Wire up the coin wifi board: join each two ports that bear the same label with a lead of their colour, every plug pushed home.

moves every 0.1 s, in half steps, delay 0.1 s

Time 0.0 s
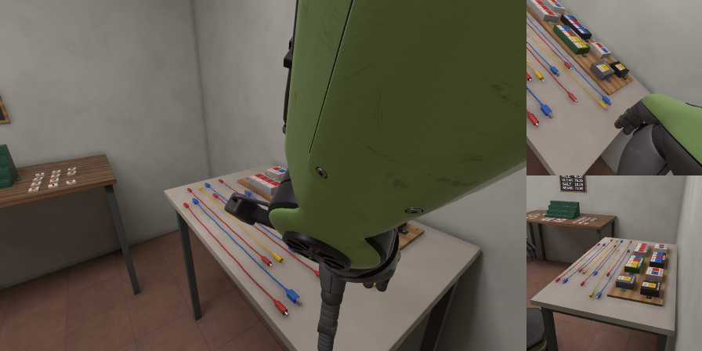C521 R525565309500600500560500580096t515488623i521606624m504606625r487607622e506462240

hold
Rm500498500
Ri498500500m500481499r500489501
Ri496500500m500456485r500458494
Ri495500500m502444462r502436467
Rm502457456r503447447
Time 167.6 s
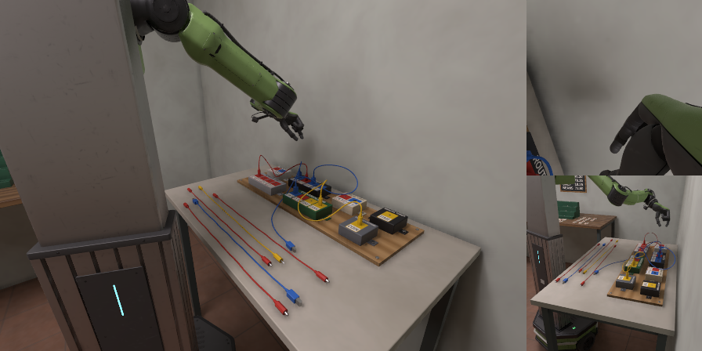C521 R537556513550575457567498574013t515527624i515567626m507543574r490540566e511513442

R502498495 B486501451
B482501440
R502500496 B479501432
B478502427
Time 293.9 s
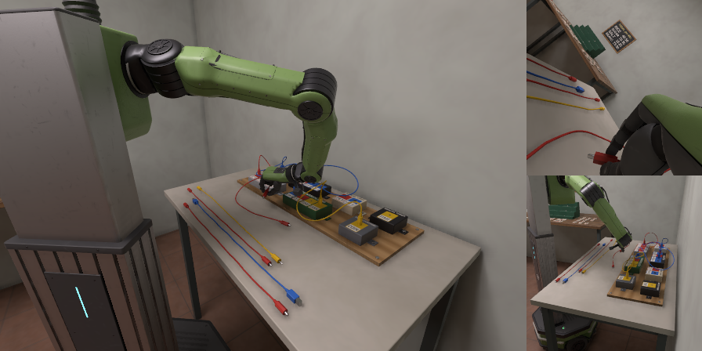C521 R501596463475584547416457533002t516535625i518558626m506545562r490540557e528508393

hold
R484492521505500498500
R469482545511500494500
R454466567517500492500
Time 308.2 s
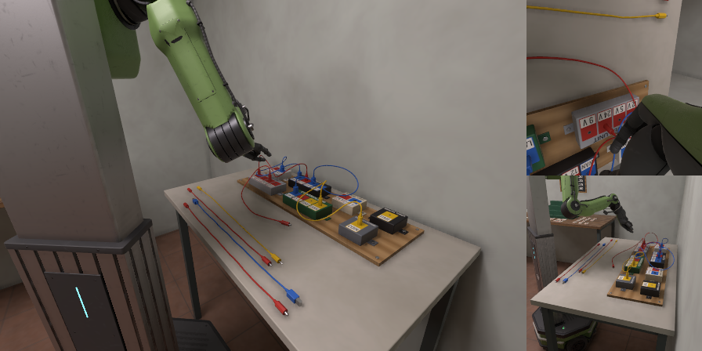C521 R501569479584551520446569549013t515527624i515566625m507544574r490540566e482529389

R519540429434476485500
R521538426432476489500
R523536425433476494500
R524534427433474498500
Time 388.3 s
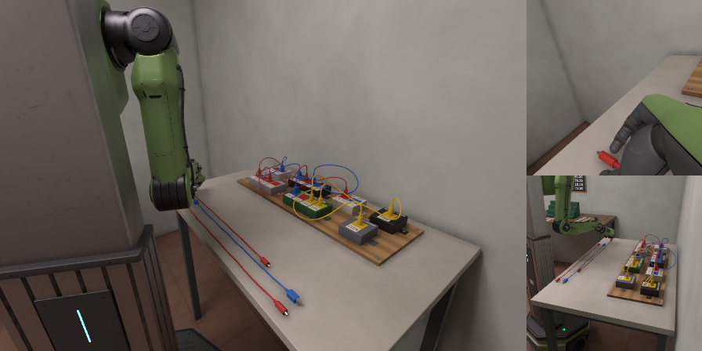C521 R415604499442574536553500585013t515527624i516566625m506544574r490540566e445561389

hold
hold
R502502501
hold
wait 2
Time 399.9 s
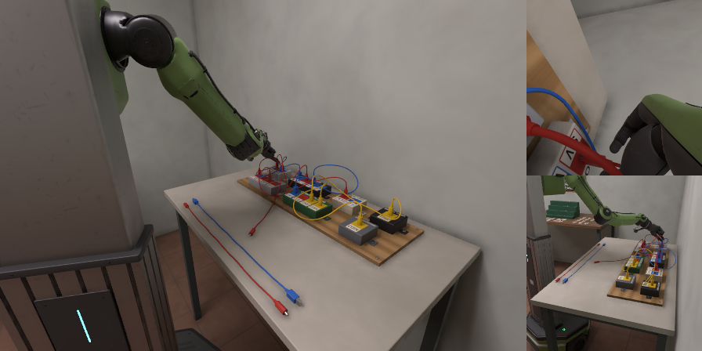C521 R514591544570567526465500594012t515528624i515566625m507542571r490540566e484543438

R500502500t500505500i500495500
R499504502i500495500
R499504502t500504500i500494500m500501501
Rt500504500i500495500
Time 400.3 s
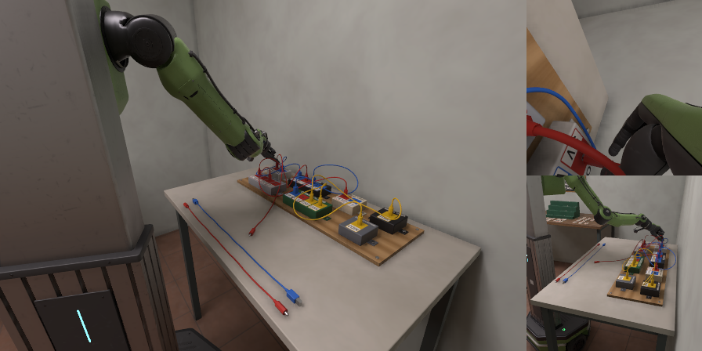C521 R514592544570567526465500594005t515533624i516561626m506543574r490540566e484543438

Rt500504500i500494500
Rt500504500i501494500
Rt500499500i501494500
Rt501503499i501496499
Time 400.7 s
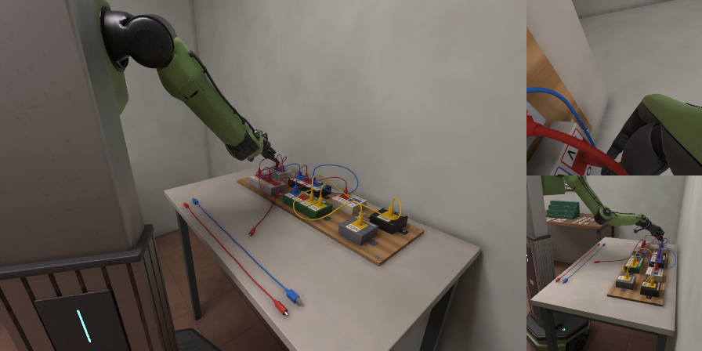C521 R514592544570567526465500594000t515535625i516556626m506544574r490540566e484543438

Rt501509497i502491496m500500498r500500499
Rt501514495i502488494m500500497r500500497
Rt501513497i502489496m500500497
R500502500m500500497r500500497
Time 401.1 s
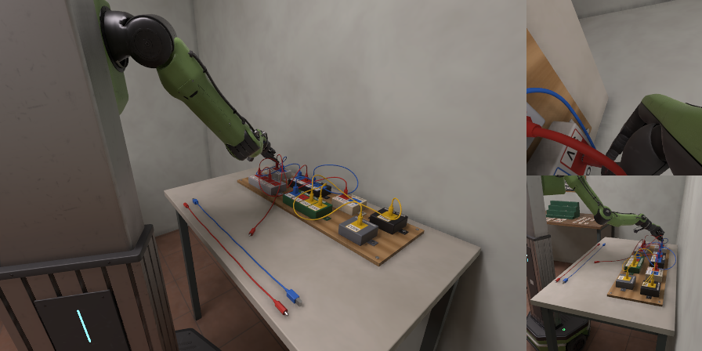C521 R514592544570567526465500594000t515537624i516554625m506544572r490541564e484543438

R501504498m500500497r500500497
R502510495t501512496i502487495m500500497
R503512493t501514495i502485494m500500497r500500497
R503516493498498499500t501516494i502483493m500500497r500501497
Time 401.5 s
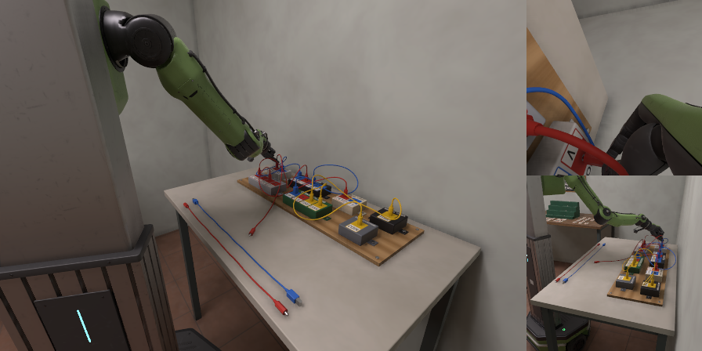C521 R514592543569567526465499594000t515538624i516555626m506544568r490541560e484543438

Rt502517494i503481493m500500497
R502514495t502518494i504480492m500500497r500501497
Rm500500497
R502512495497502501500r500501498
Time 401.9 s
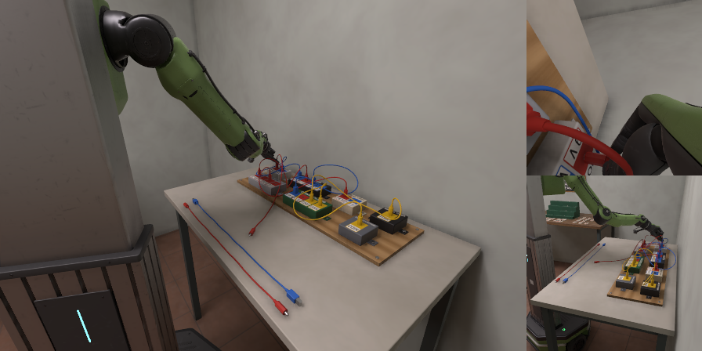C521 R514592543570566527464499593000t515538624i516555626m506544565r490542557e484544437

hold
Rt502518493i504479492m500501499r500501499
R503512497
R504516495
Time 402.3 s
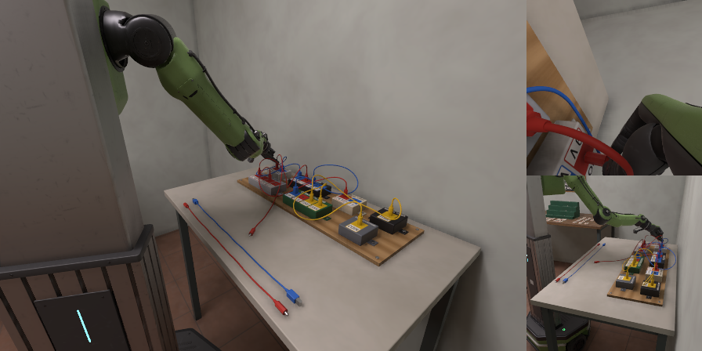C521 R514592543569567527464499593000t515538624i516555627m506545563r490543556e484544437

R505520494
R506522492497500501500
R506524492
R507524490
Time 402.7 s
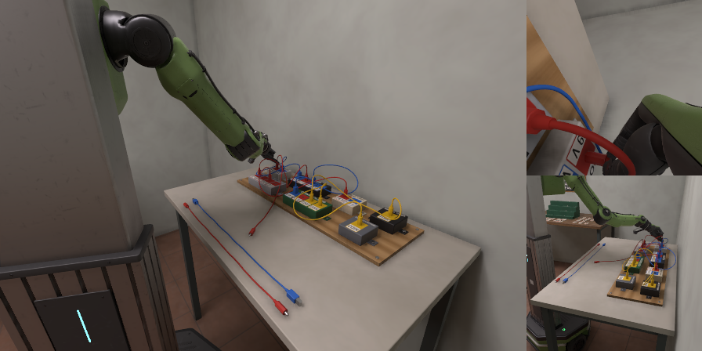C521 R514593543569567528464498593000t514539624i516556627m506545563r490543555e484544437

R507528490496500500500
hold
hold
R503510497497502501500
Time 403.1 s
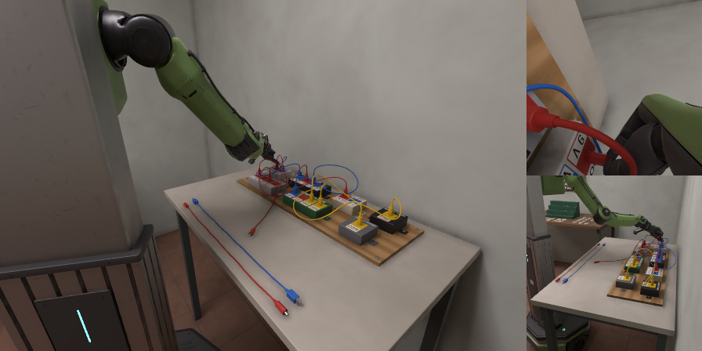C521 R514593543569566529463498593000t514539624i516556627m506545563r490543555e484544437

R501496503498500499500t502511496i503485494m500500502r500499502
R500492504t501498499i500500498m500500506r500499505
R500490504500500500500t500490500i499510499m500499510r500496507
R495484502t499489500i498512499r500497507
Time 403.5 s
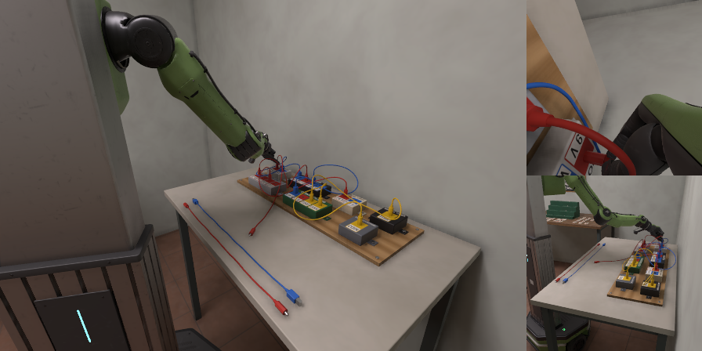C521 R514592544569566528464498593000t516536624i516557625m506544569r490541560e485544437

R490480498t499489500i499512499m500499505r500499506
R487476494t500495500i500505500m500500502
R481466494498500499500t500499500
R461444484488496488500
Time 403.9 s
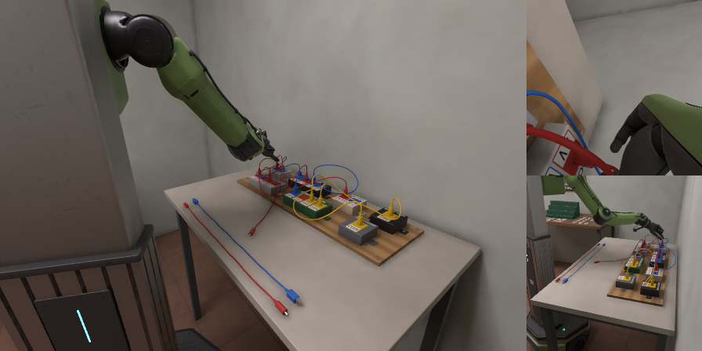C521 R512588543570566528464498593014t515526624i515567625m506544574r490540566e486543436

R439426475477492478500
R415436459467488476500
R401464446463484481500
R397494436457482487500
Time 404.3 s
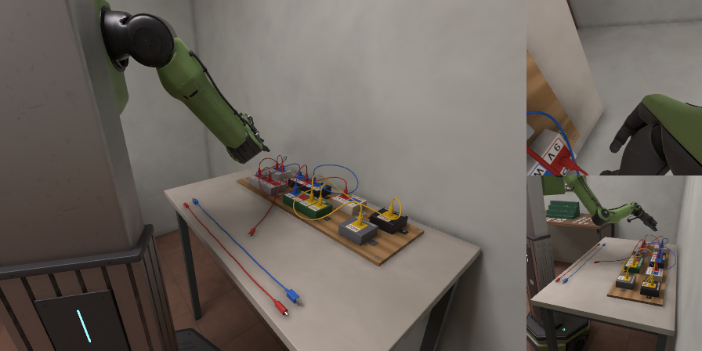C521 R498575536576561522458520589014t515527624i515567625m506544574r490540566e485545434

R400514430456480491500
R404530426454476495500
R409542424453474496500
R417552423452474498500
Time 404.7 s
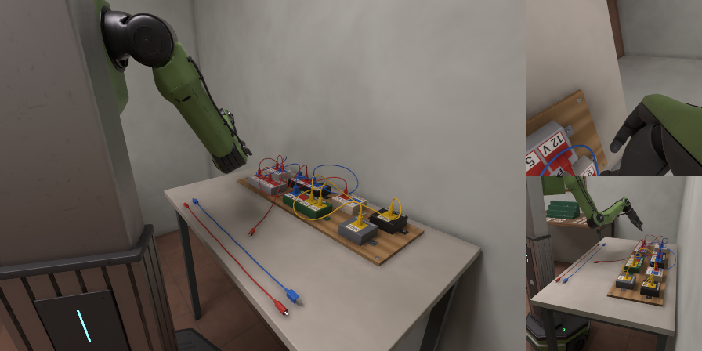C521 R478578521577561516448548570014t515527624i515567625m506544574r490540566e474552432

R424562421449474501500
R431568420449472501500
R437572421450470504500
R440574420449472505500
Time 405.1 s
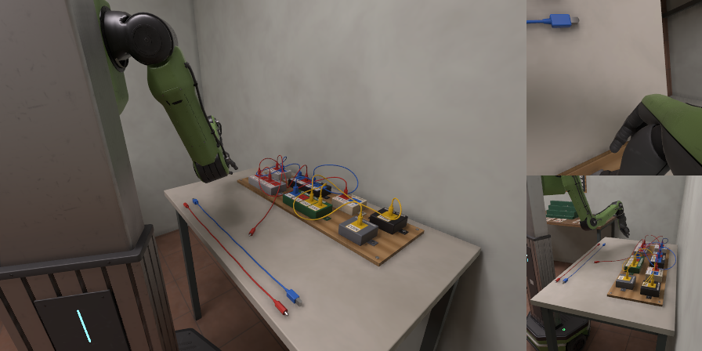C521 R462594502574566508435569532014t515527624i515567625m506544574r490540566e458559426

R444568426451474506500
R464542453469482506500
R485516484
hold
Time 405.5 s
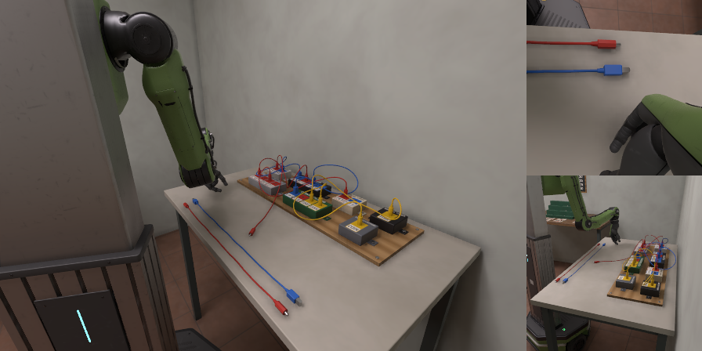C521 R454603491572569501431572507014t515527624i515567625m506544574r490540566e451560423

hold
hold
hold
R500494500
R500482500e499482502
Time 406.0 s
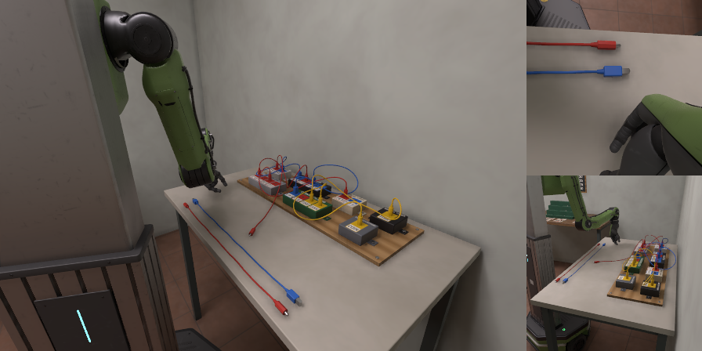C521 R454603491572570501431572507014t515527624i515567625m506544574r490540566e451560423

R500466500e499464502
R500452500e499454502
R500448500e501456503
R500450500e501456503
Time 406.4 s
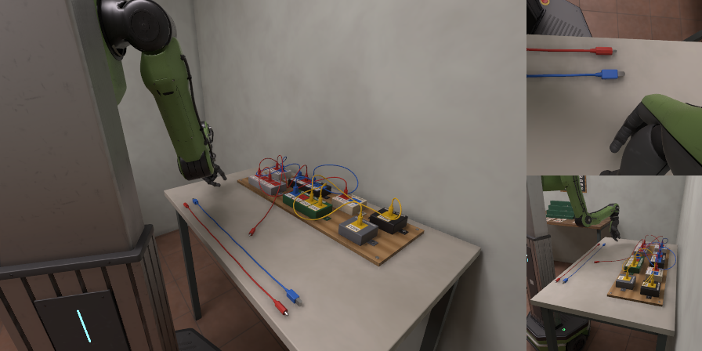C521 R454593491572570501431572508014t515527624i515567625m506544574r490540566e451552424

R501460498e500456500
R501476498e500464500
hold
hold
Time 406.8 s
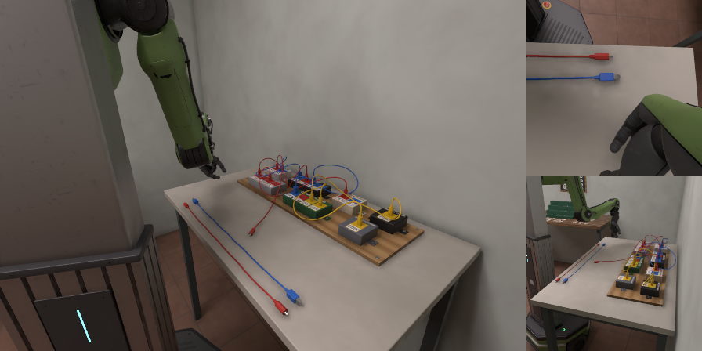C521 R454588491572570501431572507014t515527624i515567625m506544574r490540566e451545423

hold
R499498502500500500500
hold
B500500498
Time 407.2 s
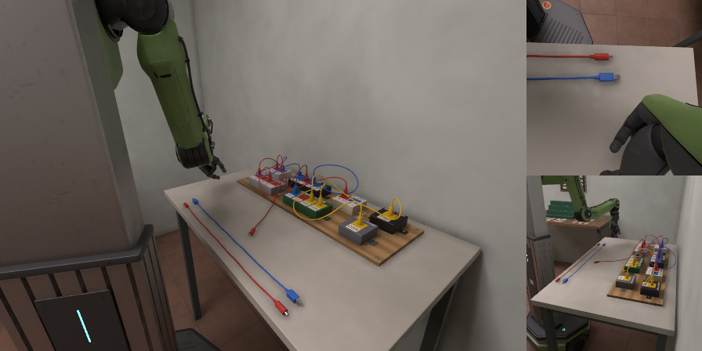C521 R454588491572570501430572507014t515527624i515567625m506544574r490540566e451545424

B501500492
B502500482
B503500472
R503500499 B504500462
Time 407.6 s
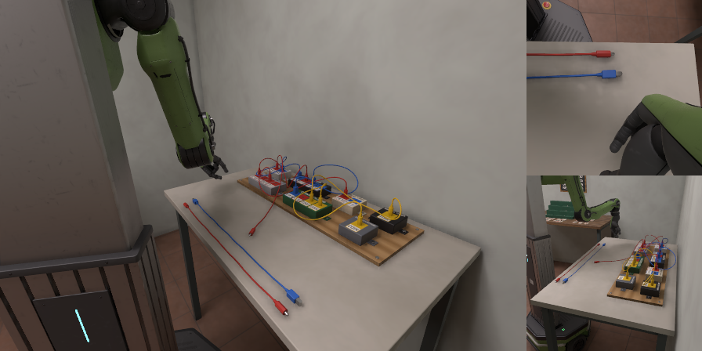C521 R457588490572570499431572510014t515527624i515567625m506544574r490540566e451545423

B505500453
B506500445
B506500438
B507500432
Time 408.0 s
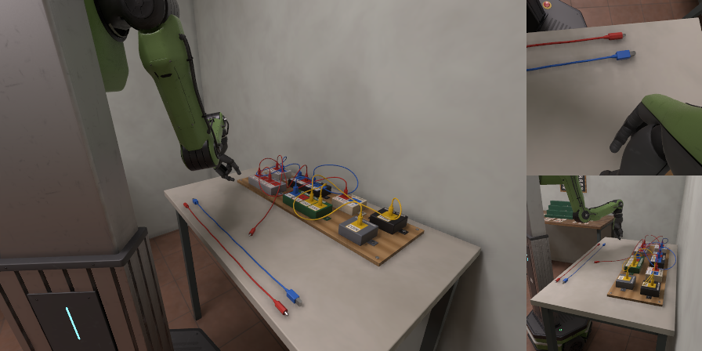C521 R475588482571569487434572521014t515527624i515567625m506544574r490540566e458545416

R501500498 B508499427
B509499422
B509499419
R500500500500502500500 B508499417
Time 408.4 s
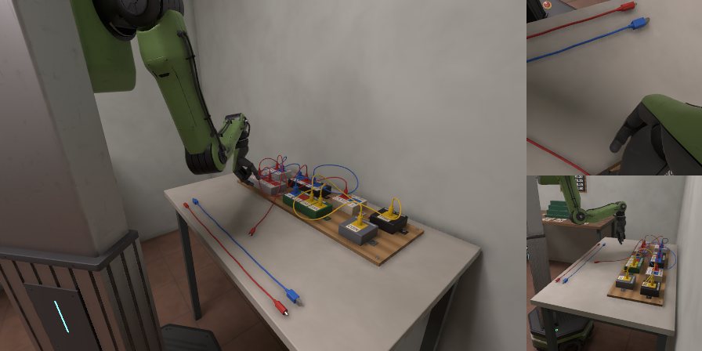C521 R495588466566569471440572535014t515527624i515567625m506544574r490540566e464545406

B508499416
R501498498500500500500 B509499417
B509499419
B508499422
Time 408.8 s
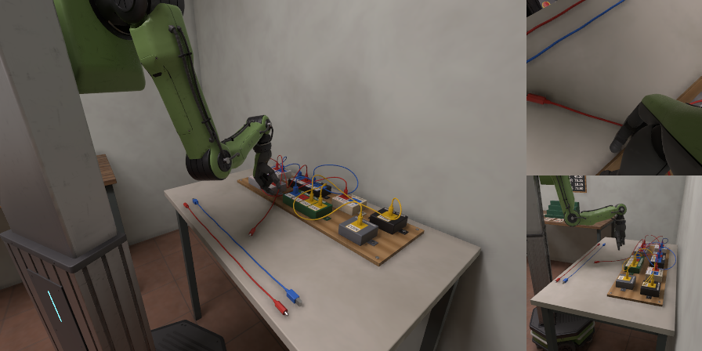C521 R512588444557569456451572549014t515527624i515567625m506544574r490540566e468545393

B508499427
R500500500 B508499432
B507500438
B505500445
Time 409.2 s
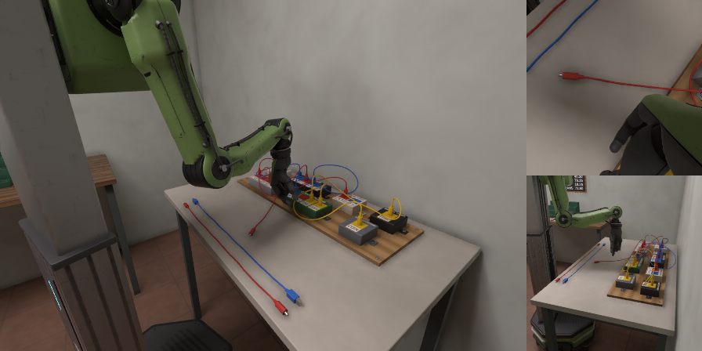C521 R523588424546569445462572558014t515527624i515567625m506544574r490540566e468545383

B505500454
B504500463
R499498502 B503500472
B502500481
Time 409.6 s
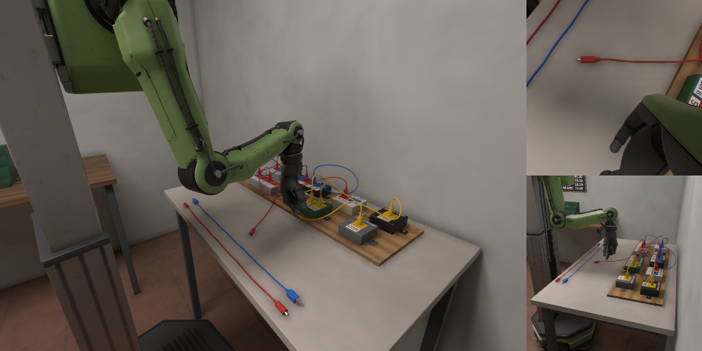C521 R526588412540569440468572562014t515527624i515567625m506544574r490540566e468545378

B501500491
hold
hold
R495514520494490513500 B500500500
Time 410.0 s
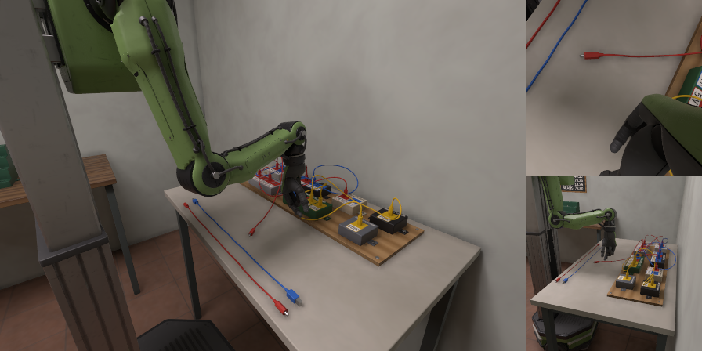C521 R527588409539570439470572563014t515527624i515567625m506544574r490540566e468545376

R492524542489478530500
R490518561484470545500
R487506571483466552500
R479510565485464552500
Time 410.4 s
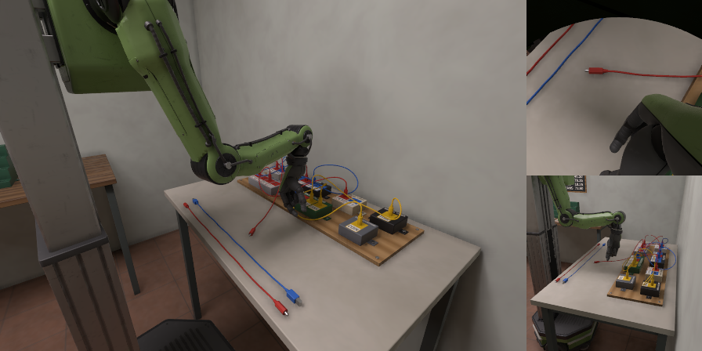C521 R525591420530573439439564547014t515527624i515567625m506544574r490540566e475541393

R470522552487466549500
R469524543489470543500
R474514543491474540500
R482496545492476536500
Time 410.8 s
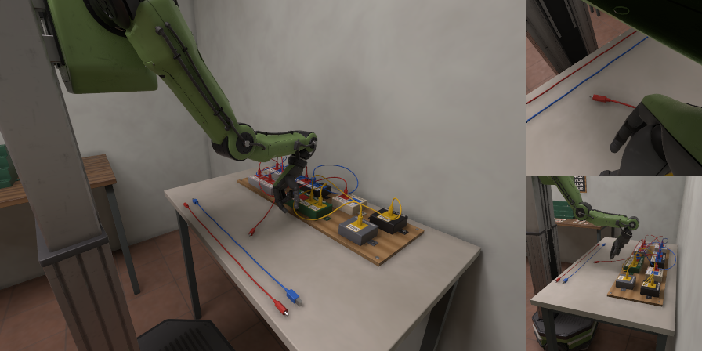C521 R519595430519576438413542525014t515527624i515567625m506544574r490540566e484532410

R480482544493476534500
R459488527495474535500
R434504505495474540500
R419530481495478535500
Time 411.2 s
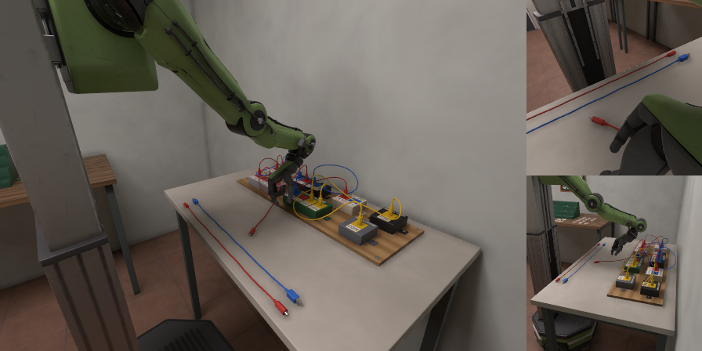C521 R511594436510577437402517506014t515527624i515567625m506544574r490540566e488522421

R418548467497484527500
R428550465500490520500
R447538472501494513500
R470520484
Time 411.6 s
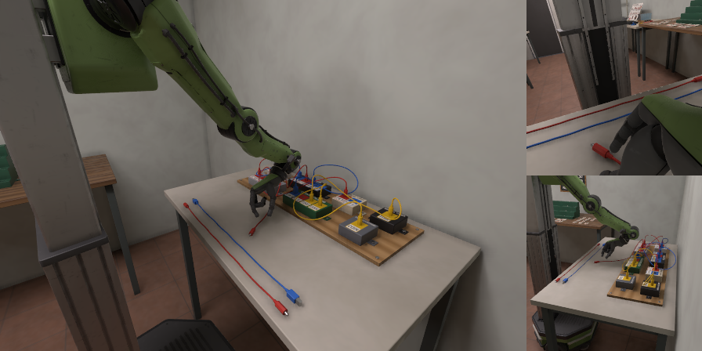C521 R496603430503578437400501497014t515527624i515567625m506544574r490540566e481528419

hold
R498500499500500500500
hold
hold
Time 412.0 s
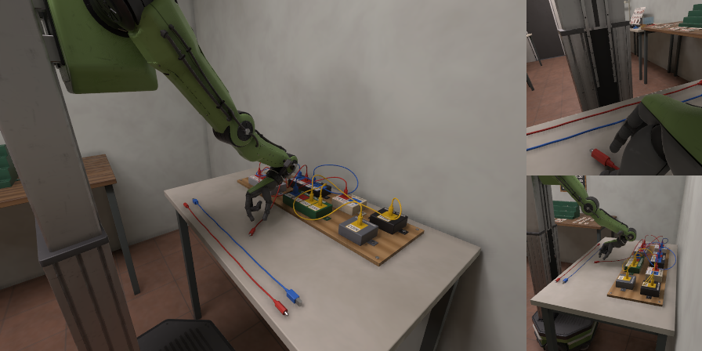C521 R494604429502578437400501497014t515527624i515567625m506544574r490540566e480529419

hold
R490508489496502500500
R481516478493504501500
R477520472493504501500
R478520475497502503500
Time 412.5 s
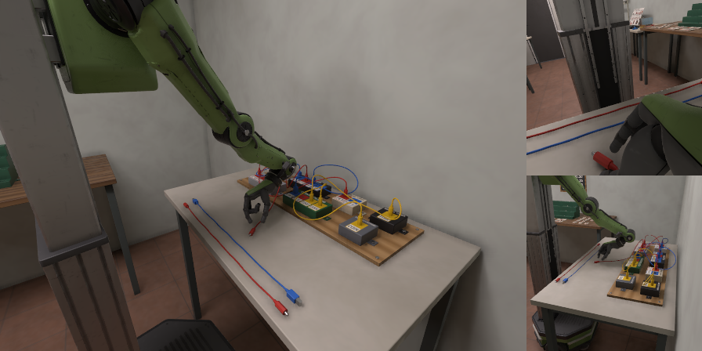C521 R492606426501575434400500498014t515527624i515567625m506544574r490540566e479530417

R486520483504498502500
R494520493511496500500
R498516499513496499500
R498512499512496499500
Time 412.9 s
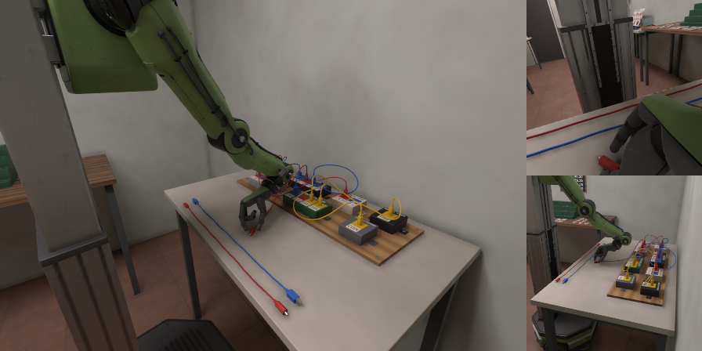C521 R489610423501577436400499497014t515527624i515567625m506544574r490540566e477533414

R500508500
hold
Rt499501500i500499500
R499506497t499508498i500492498m500500499r500500499
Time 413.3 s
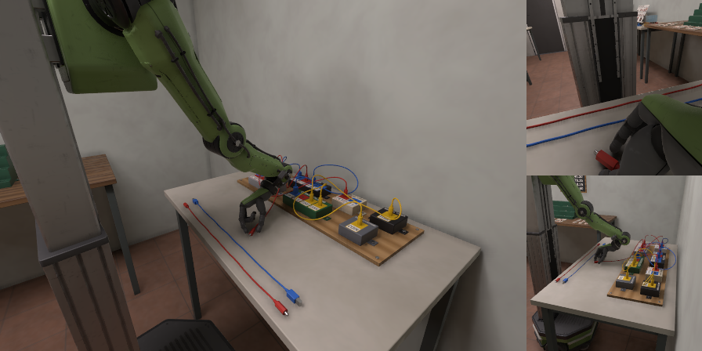C521 R489611423503580440400500496013t516527624i516567625m506544574r490540566e475535412

Rt500514496i501486496m500500497r500500497
Rt500517495i502483495
Rt500511497i502489497m500500497r500500497
Rt499503500i500498500m500500498r500500498
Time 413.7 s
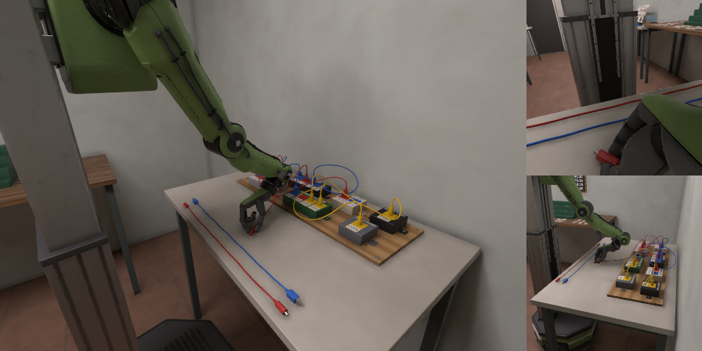C521 R489612423503580440400500496002t517535622i516559623m506544571r490540563e475535412

R500500500t500501500i500499500m500500499r500500499
R498498499t500499500i499500500m500500501r500500501
Rt500498500i500501500r500500502
R500502500
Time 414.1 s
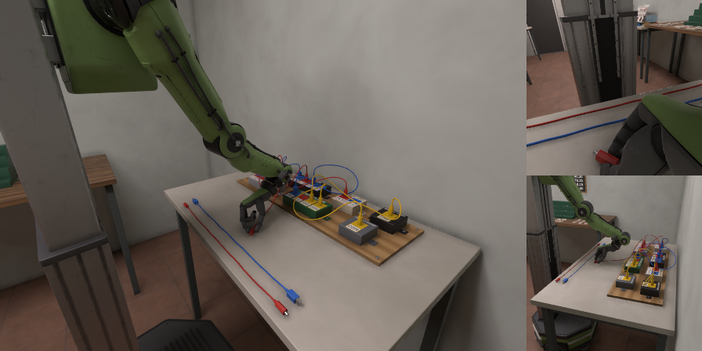C521 R489612423503580440400500496003t517534623i516560624m506544570r490540562e474535412

Rm500500501
hold
hold
Rt498501501i499501501m500500503r500500502
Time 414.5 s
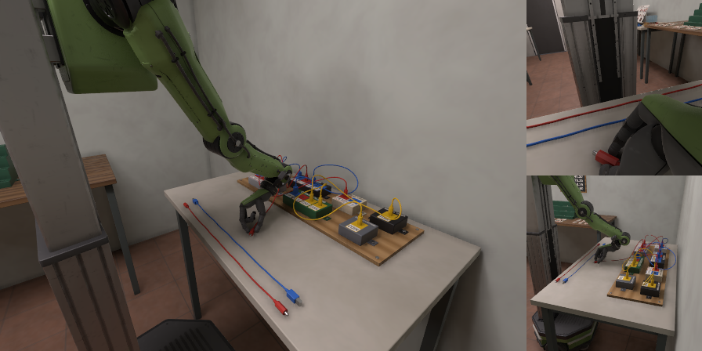C521 R489612423503580440400500496005t517533623i516561624m506544572r490540564e475535412

R500502500
Rr500500502
Rt498499500i499502500
Rt499505499i500495499m500500498r500500499
Rt499511496i501489496m500500497r500500497
